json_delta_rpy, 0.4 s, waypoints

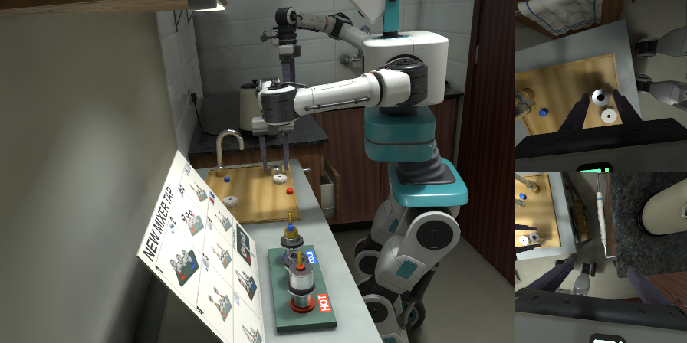R 400 -240 1070, 0 0 -100, 0 -100 0, 128. L 421 49 878, 0 0 -100, -99 -16 0, 57. Base. Camera 188 1274 1367, 22 -90 -37, -98 -20 -9

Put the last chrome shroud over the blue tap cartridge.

{"right": {"position": {"x": 0.9, "y": -0.9, "z": -0.2}}, "left": {"position": {"x": 0.0, "y": 0.0, "z": -10.0}, "rotation": {"roll": 0.0, "pitch": 0.0, "yaw": 0.6}}, "base": {"forward": -0.6, "left": 0.0, "turn_left": 0.0}}
